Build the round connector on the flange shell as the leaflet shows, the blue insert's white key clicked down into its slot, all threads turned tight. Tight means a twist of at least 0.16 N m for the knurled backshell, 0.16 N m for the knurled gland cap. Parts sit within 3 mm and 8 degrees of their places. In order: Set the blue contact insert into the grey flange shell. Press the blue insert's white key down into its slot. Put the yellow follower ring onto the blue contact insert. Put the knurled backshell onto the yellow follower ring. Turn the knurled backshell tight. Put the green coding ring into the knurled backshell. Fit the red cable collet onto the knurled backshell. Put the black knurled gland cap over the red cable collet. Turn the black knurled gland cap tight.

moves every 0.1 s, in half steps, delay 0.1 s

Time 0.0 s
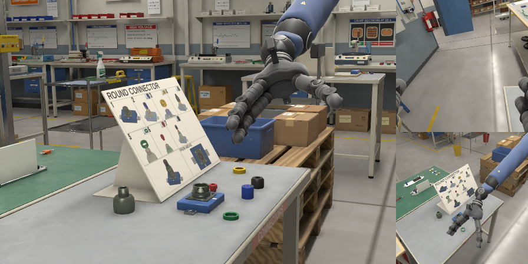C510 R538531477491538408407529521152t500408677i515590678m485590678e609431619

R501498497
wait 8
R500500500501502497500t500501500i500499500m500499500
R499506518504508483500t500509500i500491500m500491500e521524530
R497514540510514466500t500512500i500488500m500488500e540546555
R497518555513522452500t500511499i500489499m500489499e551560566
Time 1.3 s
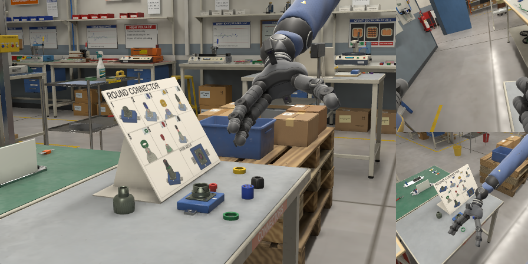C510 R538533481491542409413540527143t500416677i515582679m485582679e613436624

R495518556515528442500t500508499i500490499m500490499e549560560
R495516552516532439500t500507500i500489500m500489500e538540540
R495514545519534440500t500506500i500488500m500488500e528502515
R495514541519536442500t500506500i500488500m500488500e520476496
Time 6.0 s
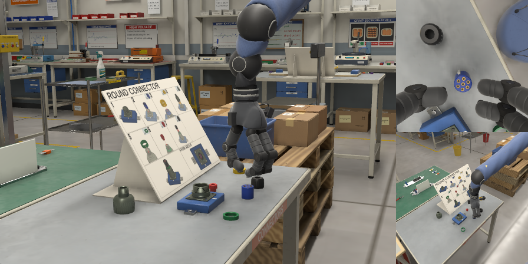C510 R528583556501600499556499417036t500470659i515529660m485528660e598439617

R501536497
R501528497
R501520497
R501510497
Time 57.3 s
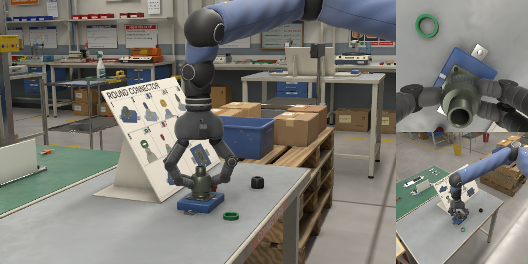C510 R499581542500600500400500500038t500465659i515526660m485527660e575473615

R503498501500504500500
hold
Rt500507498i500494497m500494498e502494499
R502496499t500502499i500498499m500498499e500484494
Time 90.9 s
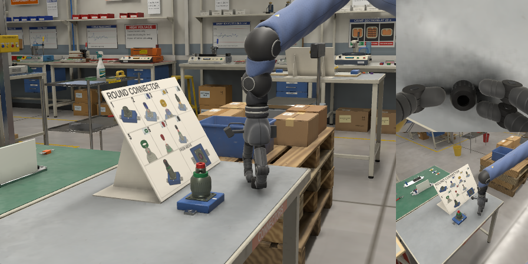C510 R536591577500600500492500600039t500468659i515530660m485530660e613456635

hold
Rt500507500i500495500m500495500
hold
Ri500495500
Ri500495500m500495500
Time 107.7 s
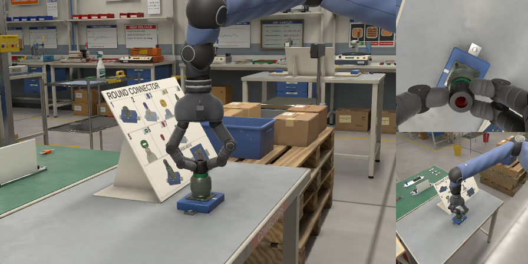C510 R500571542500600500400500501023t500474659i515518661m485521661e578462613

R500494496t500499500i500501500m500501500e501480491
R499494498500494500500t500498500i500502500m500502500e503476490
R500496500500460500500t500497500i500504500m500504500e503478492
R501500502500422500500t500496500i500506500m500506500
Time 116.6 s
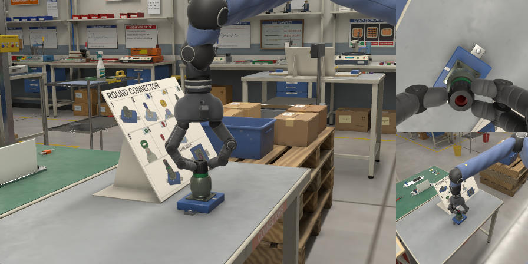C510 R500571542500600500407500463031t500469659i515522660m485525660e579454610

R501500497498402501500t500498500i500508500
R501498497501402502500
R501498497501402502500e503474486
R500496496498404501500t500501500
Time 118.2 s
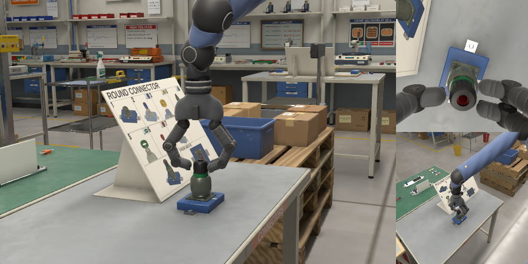C510 R500572542500600500600500506038t500469658i515530660m485530660e581432596

R501496497500482500500
hold
hold
Rt500505500i500495500m500495500
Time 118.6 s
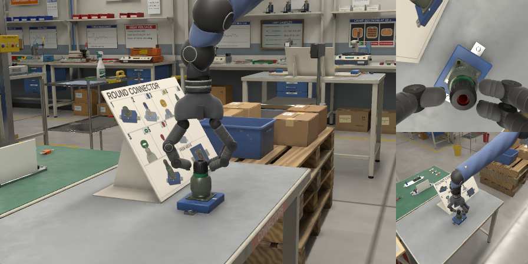C510 R500571542500600500600500509038t500469658i515530660m485530660e581431595

hold
Rt500505500i500495500m500495500
Rt500503500i500495500m500495500
Rt500502500i500495500m500495500
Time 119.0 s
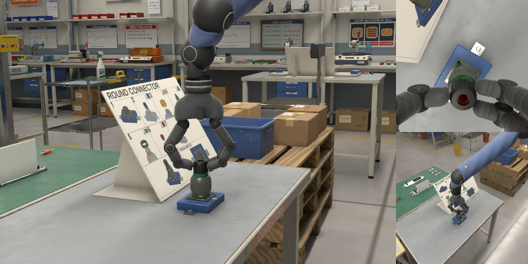C510 R500571542500600500600500508028t500474659i515524660m485524660e581431595

Rt500498500i500495500m500495500
Rt500497500i500500499m500495500
Rt500504498i500496498m500497498
Rt500512494i500491495m500492495
Rt500519491i500485493m500487493
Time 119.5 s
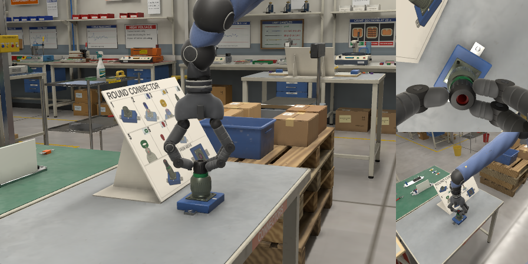C510 R500571542500600500600500508023t500475658i515522660m485520660e581431595

R499498498500510500500t500516492m500486493
R499498498500546500500i500485493
R499498498500582500500t500516491i500484492m500485492e497530525
R499498498500598500500
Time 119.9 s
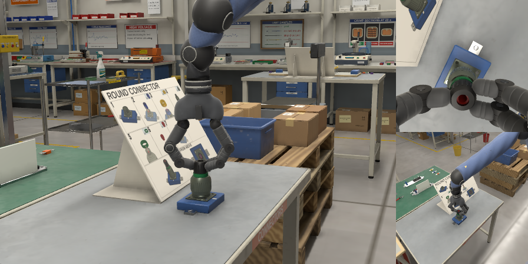C510 R500571542500600500599500485022t500476657i515522660m485521660e581434598

R501498497502602499500
R501498497502602499500e497534523
R501498497503602501500
R500498496503600501500
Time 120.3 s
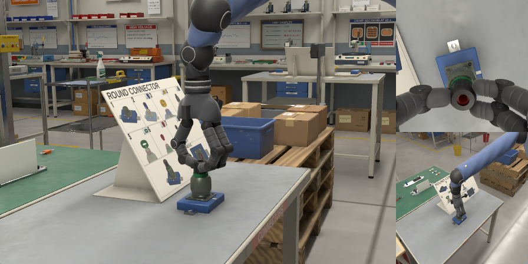C510 R500571542500600500562499422022t500476657i515522660m485521660e580441603

R500498496502600499500e495534519
R500498496502600499500
R500498496502600499500e495530515
R500498496502598499500
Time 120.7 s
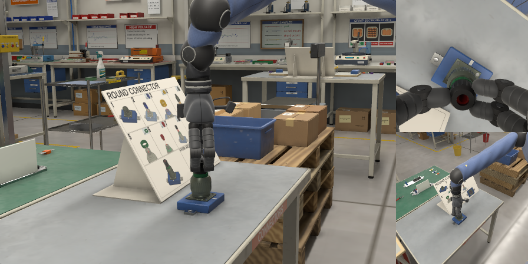C510 R500572543500600500492500400022t500476657i515521660m485520660e580448607

R500498496502596499500
R500498496502596499500e491530510
R500498496502588499500
R500498496501574497500e494494492
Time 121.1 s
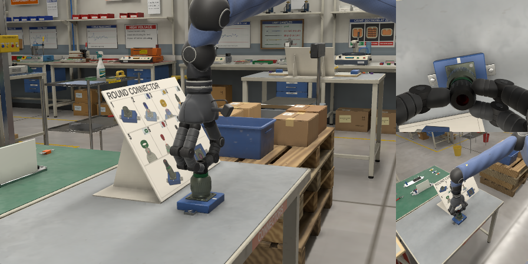C510 R500572543499600500424499436022t500476657i515521660m485520660e579454611

R500498496501558497500e495478483
R500498496504546498500
R498498496502528499500
hold
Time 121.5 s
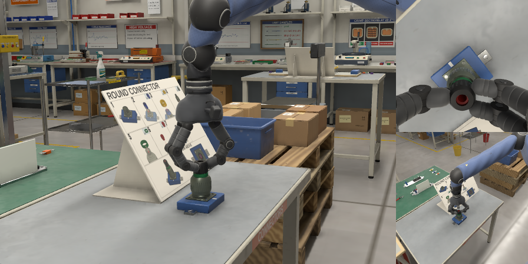C510 R500572542499600500407499464022t500475658i515521660m485520660e580451610

hold
R501496497501502497500t500515493i500486493m500487494
Rt500507497i500494497m500494497
R499494498t500499500i500501500m500500499
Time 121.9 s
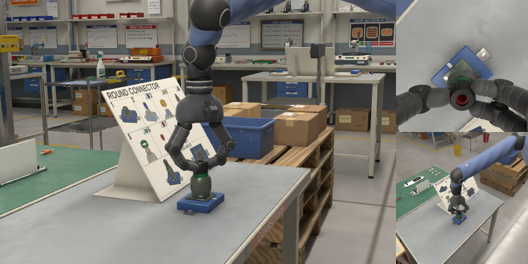C510 R500572543500600500406499466022t500475658i515521660m485520660e580452610

Rt500498500i500502500m500502500
R501492497t500497500i500503500m500504500
R501488497t500497500i500504500m500505501
R501472497t500491500i500510500m500511501
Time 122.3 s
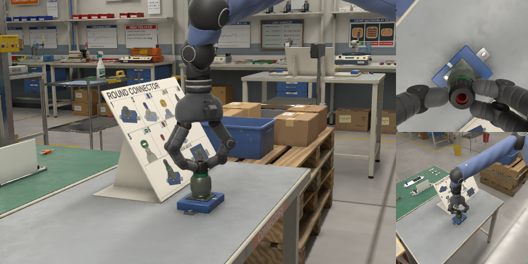C510 R500570543500600500406500466029t500472658i515524660m485523660e580451609

R501452497502496504500t500489506i500517510m500518510e516472498
R507436495506478519500t500482517i500522518m500522518e543454510
R515428494509460533500t500483517i500517515m500517515e567450526
R526434496514450540500i500510508m500510508e578456537
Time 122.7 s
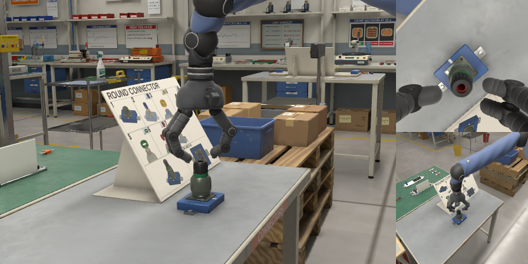C510 R500560542491600502410493456065t500456670i515544674m485544674e588442611

R533446495518448543500i500504502m500504502e578466537
R537458491521450541500
R541464490525452539500
R547464489531454539500
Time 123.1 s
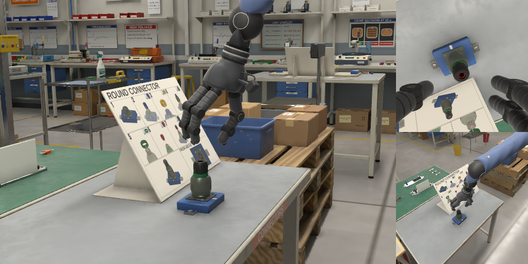C510 R507550542460591506438478425079t500448677i515550678m485550678e604435618

R549464488533458538500e553480519
R546466490527466530500e545482514
R537472491522476521500
R521482493
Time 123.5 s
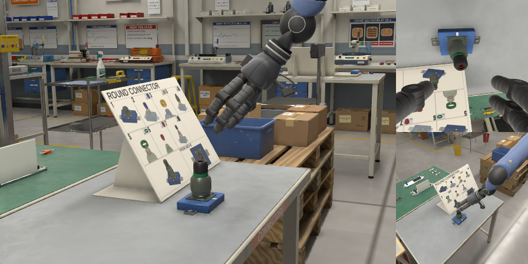C510 R516542540436577510467484407079t500448677i515550678m485550678e613429620

R507494497503498503500
hold
R501500497500500500500
hold
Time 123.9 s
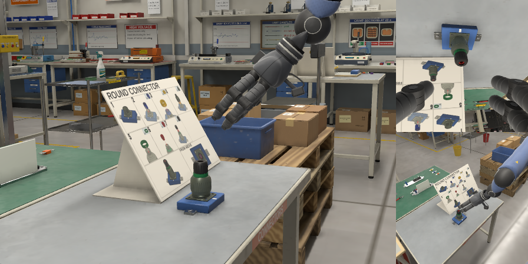C510 R518541540434574510470486405079t500448677i515550678m485550678e613429620

hold
hold
hold
hold
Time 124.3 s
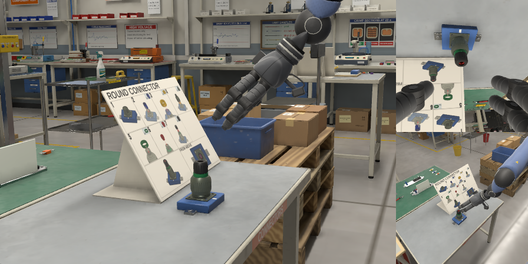C510 R518541540434574510470486405079t500448677i515550678m485550678e613429620

hold
hold
hold
hold
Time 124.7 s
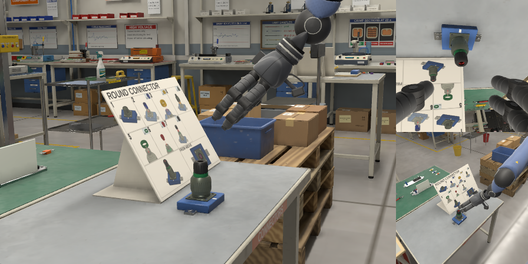C510 R518541540434574510470486405079t500448677i515550678m485550678e613429620

hold
hold
hold
hold
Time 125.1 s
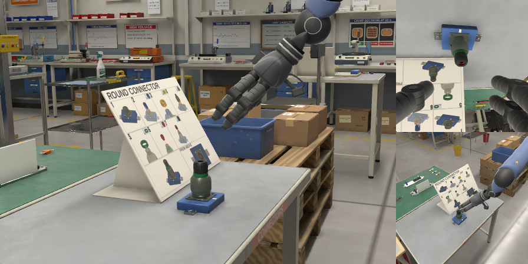C510 R518541540434574510470486405079t500448677i515550678m485550678e613429620

done
